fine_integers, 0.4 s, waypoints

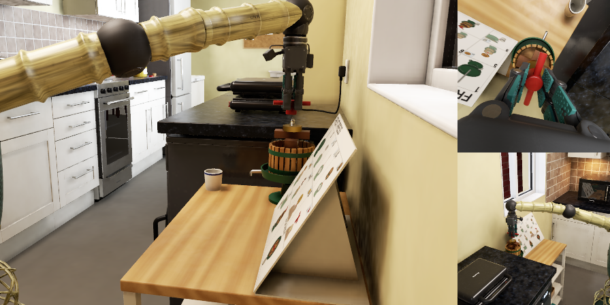R 937 172 279, -1 0 -100, 4 100 0, 27. Camera 760 -982 400, 1 98 -22, 100 0 1
93712,17230,27879,-594,-31297,7,2719

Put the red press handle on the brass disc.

94187,17226,27886,-231,-31410,83,1884
